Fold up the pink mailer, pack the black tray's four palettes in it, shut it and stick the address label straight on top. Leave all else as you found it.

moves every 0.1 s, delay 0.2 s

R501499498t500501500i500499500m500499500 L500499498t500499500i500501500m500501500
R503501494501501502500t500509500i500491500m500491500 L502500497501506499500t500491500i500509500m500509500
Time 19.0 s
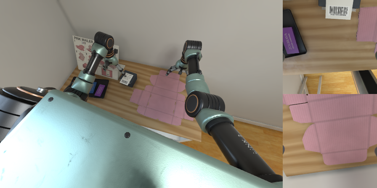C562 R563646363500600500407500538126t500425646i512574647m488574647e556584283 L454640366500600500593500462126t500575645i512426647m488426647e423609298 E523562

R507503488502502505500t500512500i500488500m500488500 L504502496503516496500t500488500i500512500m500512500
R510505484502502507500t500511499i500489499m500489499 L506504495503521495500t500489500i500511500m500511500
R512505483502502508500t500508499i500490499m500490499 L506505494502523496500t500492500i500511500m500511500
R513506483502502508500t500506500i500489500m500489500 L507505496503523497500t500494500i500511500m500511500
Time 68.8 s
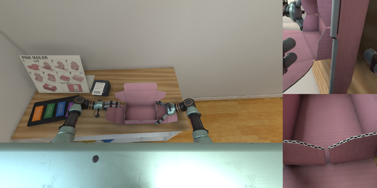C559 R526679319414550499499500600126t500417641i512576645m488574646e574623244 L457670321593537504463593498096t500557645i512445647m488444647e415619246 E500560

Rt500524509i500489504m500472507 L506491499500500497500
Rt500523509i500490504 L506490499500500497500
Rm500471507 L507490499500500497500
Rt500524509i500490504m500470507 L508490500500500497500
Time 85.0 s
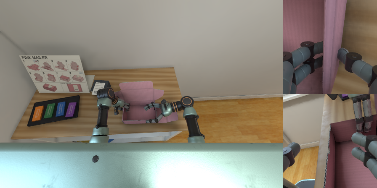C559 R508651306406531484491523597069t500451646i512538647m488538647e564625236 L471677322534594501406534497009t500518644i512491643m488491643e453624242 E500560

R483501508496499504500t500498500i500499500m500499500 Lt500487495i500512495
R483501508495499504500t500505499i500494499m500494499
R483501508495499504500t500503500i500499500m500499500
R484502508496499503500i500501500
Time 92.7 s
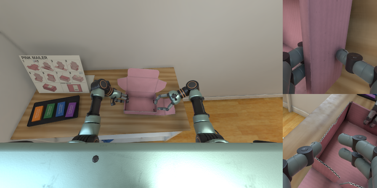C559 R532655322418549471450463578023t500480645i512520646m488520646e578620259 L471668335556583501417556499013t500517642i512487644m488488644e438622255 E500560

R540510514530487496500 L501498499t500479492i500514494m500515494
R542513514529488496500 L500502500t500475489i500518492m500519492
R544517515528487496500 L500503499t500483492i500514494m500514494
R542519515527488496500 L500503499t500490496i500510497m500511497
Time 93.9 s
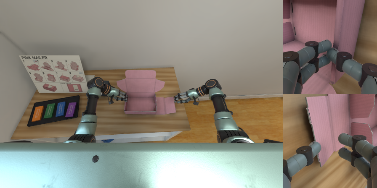C559 R566668336431572494428431509024t500479646i512520647m488520647e594614261 L471665336560580501420560499000t500504643i512494647m488495647e437622256 E500560

R503503500503499500500 L501503499t500479487i500522488m500522488
R509508502507498499500 L500504499t500482489i500518490m500518490
R510515502508497499500 L499504498t500489494i500512494m500513494
R506521502506497499500 L499505498t500494497i500509496m500509496
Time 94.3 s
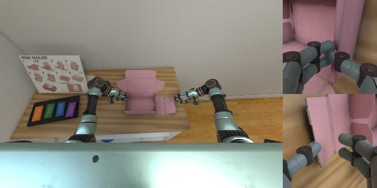C559 R566669336431572495428431507024t500479646i512520647m488520647e594613261 L471666336560580501420560499000t500500642i512498645m488498645e437622255 E500560

R502519502504498499500 L499506499499500500500t500498500i500506498m500506498
R500510501 Lt500502502i500503499m500503499
Lt500503502
Lm500505498
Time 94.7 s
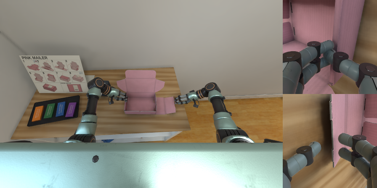C559 R569677337432573499427432499024t500479646i512520647m488520647e593613263 L471666336561580501420561499000t500499642i512497646m488497646e437622256 E500560

hold
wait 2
R499498500
L500505498
hold
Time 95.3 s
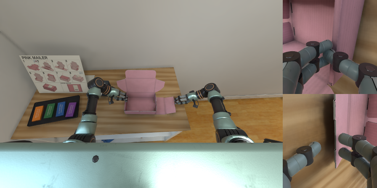C559 R569677337432573499427432499024t500479646i512520647m488520647e593613263 L471666336561580501420561499000t500499641i512495647m488496647e437622256 E500560

hold
R493503505500501500500 L500501498
R486506510500502500500 L499498498
R481506508 L497498499m500504498
R481506503500501500500t500505500i500495500m500495500 L495499499t500500501m500504498
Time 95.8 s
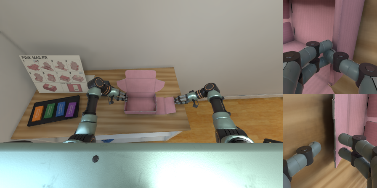C559 R567678339432573500427432499024t500479646i512520647m488520647e590614265 L471666336560580501420560499000t500501642i512496647m488496647e437622256 E500560

R487503500t500506500i500494500m500494500 L495502498t500499500i500505498m500505498
R495501499500500500500t500506500i500494500m500494500 L498506498
Rt500506500i500494500m500494500 L499510498
Rt500506500i500494500m500494500 L500513498t500501501i500505498m500504498
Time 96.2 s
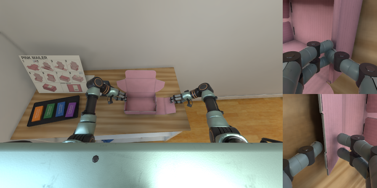C559 R561680340432573500427432501017t500482646i512517647m488517647e587615265 L470665336560580501420560499000t500501643i512496647m488496647e436622255 E500560

Rt500506500i500494500m500494500 L499516498i500506498m500507498
Rt500506500i500494500m500494500 L499518498t500503502m500507498
Rt500502499i500498499m500498499 L500520498
R499500501t500511494i500491495m500492495 L500522498
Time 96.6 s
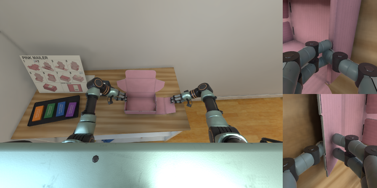C559 R561680341432573500427432500004t500489646i512510647m488510647e587615267 L470667337561579502421561500000t500498641i512494647m488494647e436622257 E500560

R498496501t500520488i500484491m500484491
R497491501t500526484i500479489m500480489
R496484502500500499500t500524485i500480490 L501516498
R493478502500500498500 L501511498
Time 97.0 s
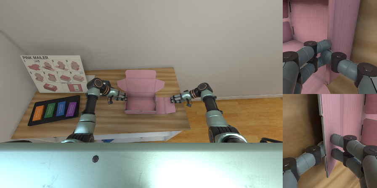C559 R560679341431573500427431500000t500492645i512508646m488508646e587615266 L470667338562578502422562500000t500496640i512492647m488493647e435622258 E500560

R490474502500500497500 L501506498
R486472502500500497500t500522487 L500503498
R481471501500500497500 L501503498
R477473500500500496500
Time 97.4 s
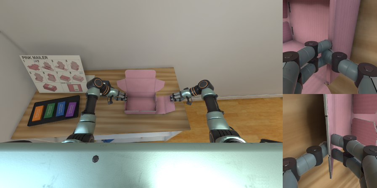C559 R557671341433574500426433500000t500493644i512507646m488508646e587616262 L469667337561579501421561500000t500497641i512494647m488494647e436622257 E500560

R475475500500500496500
R473478500499500497500
R472482501499500497500t500519489i500479488m500479489
R475487501500500497500
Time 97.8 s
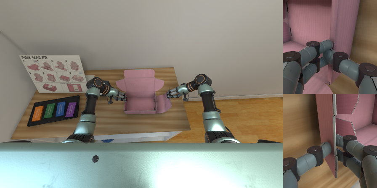C559 R547659341439579501421439500000t500495643i512508647m488508646e580619261 L469666337560580501420560499000t500499642i512496647m488496647e436622256 E500560

R485493500
hold
hold
Rt500518491i500478488m500477488
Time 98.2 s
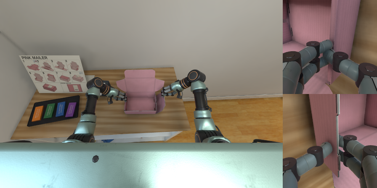C559 R539654341442581500419442500000t500495642i512508647m488509647e574620262 L470666336561580501420561499000t500499641i512495647m488496647e436622256 E500560

R500500500500500501500t500514493i500483491m500483491
R504504499500500505500t500505498i500494498m500494498
R509507499500500510500t500499500i500501500m500501500
R512509499500500511500t500498500i500502500m500502500
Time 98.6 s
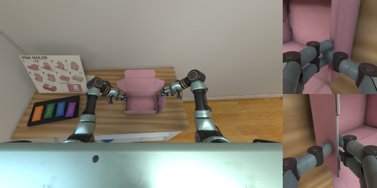C559 R539654341440580500420440500000t500495642i512508647m488509647e575620262 L470666336561580501420561499000t500499642i512496647m488496647e436622256 E500560

R510510499501500510500t500497500i500502499m500503499
R507512499501500510500t500496500i500503499m500503499
R506513500500500509500t500484502i500513499m500513499
R505514500500500508500t500472502i500521499m500519499
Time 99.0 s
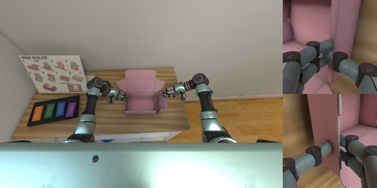C559 R543658341430571500429430500002t500493642i512511647m488512647e581618261 L470666336561580501420561499000t500499642i512495647m488496647e436622256 E500560

R505514499500500508500t500461501i500525500m500524500
R505514499500500508500t500456496i500526500m500526500
R504514500500500508500t500468498i500526500m500527500
R501512500501500508500t500489501
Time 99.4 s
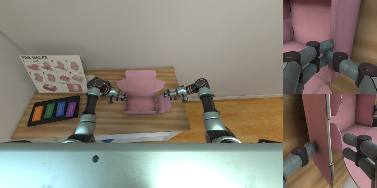C559 R545664341421561500439421500047t500466645i512530646m488529646e584617262 L470666336561580501420561499000t500499642i512495647m488496647e436622256 E500560

R499511499501500509500t500502503
R495510499500500509500t500506502
R492507500500500509500m500501500
R489502500500501509500
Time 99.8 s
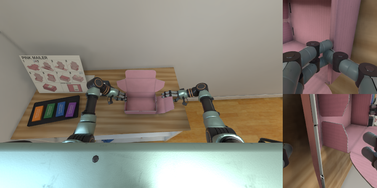C559 R546670340413549500451413500098t500440645i512555647m488555647e584615267 L470666336561580501420561499000t500499642i512495647m488496647e436622256 E500560

R488497500500501508500
R488493499500500506500
R490490499501499505500
R491488500500500504500
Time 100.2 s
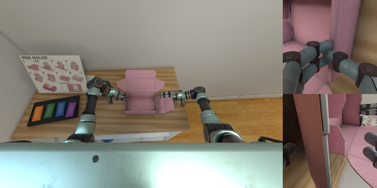C559 R542670341407538501462407501096t500443645i512556647m488556646e582615269 L470666336561580501420561499000t500499642i512495647m488496647e436622256 E500560

R491486500500500504500
R490487499500500504500
R489487499500500505500
R489488500500500505500t500501500
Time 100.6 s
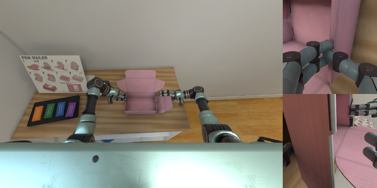C559 R537665341405531501469405500097t500442645i512556647m488556646e581616268 L470666336561580501420561499000t500499642i512495647m488496647e436622256 E500560

R488489500500500504500
R488490500500500504500t500502501
R488492500500500504500
R489496500500500503500t500503501
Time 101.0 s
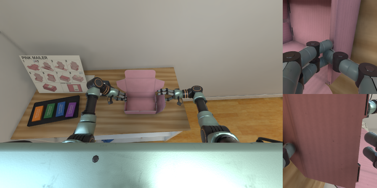C559 R533660341403526500474403500097t500441645i512556647m488556646e579617267 L470666336561580501420561499000t500499642i512495647m488496647e436622256 E500560

R490499500501500503500t500502500i500496500m500495500
R493503500t500501500i500488500m500488500
R496505500i500488500m500488500
R498505500500500499500i500488500m500488500
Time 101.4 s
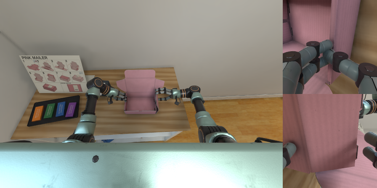C559 R529658341402521500479402500096t500442646i512555647m488555646e577617267 L470666336561580501420561499000t500499642i512495647m488496647e436622256 E500560

R499505499500500498500i500488500m500488500
R498505499500500496500t500504500i500498500m500498500
R497504499500500494500t500516500i500492499m500492499
R496503500500500491500t500528498i500484497m500484497
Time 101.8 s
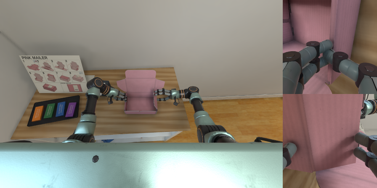C559 R528661341403523501477403500079t500443646i512539647m488539647e576617267 L470666336561580501420561499000t500499642i512495647m488496647e436622256 E500560

R496503500499500489500t500535495i500476495m500477495
R495502499499500488500t500530493i500477495m500478495
R495501499500500487500t500522494i500488498m500488498
R494501500500500487500t500510498i500500501m500501501
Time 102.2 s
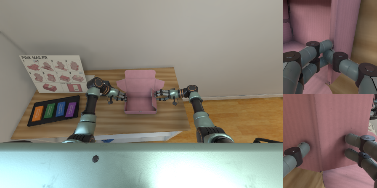C559 R528663341406534500466406500040t500467644i512525644m488525644e575618265 L470666336561580501420561499000t500499642i512495647m488496647e436622256 E500560

R494501500500500487500t500498502i500508503m500509503
R493501500500500487500t500493503i500510503m500512503
R493501499500500487500t500493503i500508503m500507503
R493502499500500487500t500495502i500495502m500493501
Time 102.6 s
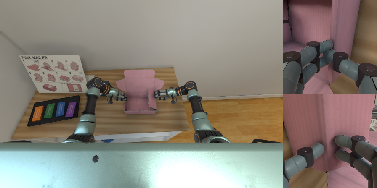C559 R527664341415553500447415500018t500482641i512516643m488517643e573620262 L469666337560580501420560499000t500499642i512496647m488496647e436622256 E500560

R494502499499500489500t500496502i500494502m500492501
R496502500499500493500t500496501i500495501m500494500
R497502500t500496501
Ri500498500m500499500
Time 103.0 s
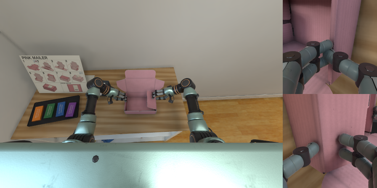C559 R525665341426568501432426500027t500475644i512520646m488519646e568621261 L470666337561580501420561499000t500499642i512496647m488496647e436622256 E500560

Rt500497501
R498502500500500499500i500499500m500500501
R495504501500499493500
R493507503500498487500
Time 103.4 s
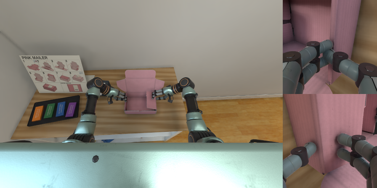C559 R525665341428569500431428500030t500471645i512519646m488518646e566621262 L470666337561580501420561499000t500499642i512496647m488496647e436622257 E500560

R492508503500498484500
R493510501500499484500
R494510500500500486500
R495510499499500488500
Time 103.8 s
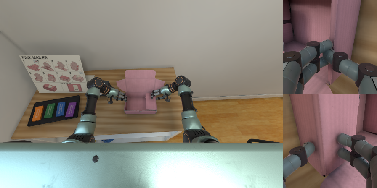C559 R523667342440580499420440498032t500470645i512518646m488518647e560621263 L470666337561580501420561499000t500499642i512496647m488496647e436622257 E500560

R497509499499500491500
R499509499500500495500t500499500i500501500m500501500
R500508499i500502500m500502500
R501508498t500507500i500506500m500506500
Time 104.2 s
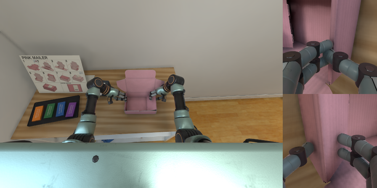C559 R523671342455589499411455499033t500469645i512518646m488518647e552620263 L470666337561580501420561499000t500499642i512496647m488496647e436622256 E500560

R502507498t500502500i500499500m500499499
R503506499t500506499i500492498m500491498
R502506499t500512496i500483495m500482495
R502505499t500522492i500479492m500478492
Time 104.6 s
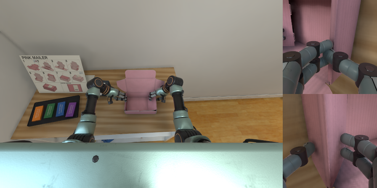C559 R523674342456590500410456498035t500471645i512523646m488523647e552620263 L470666337561580501420561499000t500499642i512496647m488496647e436622256 E500560

R502504499t500523491i500482493m500482492
R502502499t500522491i500484494m500483493
R502502499t500520492i500484494m500483493
R502502499t500519493i500483493m500482493
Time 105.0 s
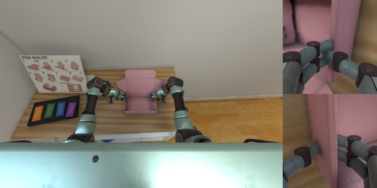C559 R524676342456590500410456498015t500479643i512511644m488511644e553620263 L470666336561579501421561499000t500499642i512496647m488496647e436622256 E500560

R502501499t500519493i500483493m500482493
R503501499i500482493m500482492
R503502499
R504502499
